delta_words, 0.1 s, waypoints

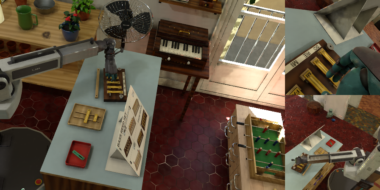R 15 1504 1416, -1 100 0, 26 0 -97, 26, tips 15 27 122, 24 68 123, 6 69 123, -9 31 78, -18 32 70. Base. Camera 1584, 11 75 65, 99 -14 0

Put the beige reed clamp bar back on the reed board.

R left 71 up 8 away 7 ccw 58 open 1t500500500i500500500m500500500r500500499l501500500 B500500500
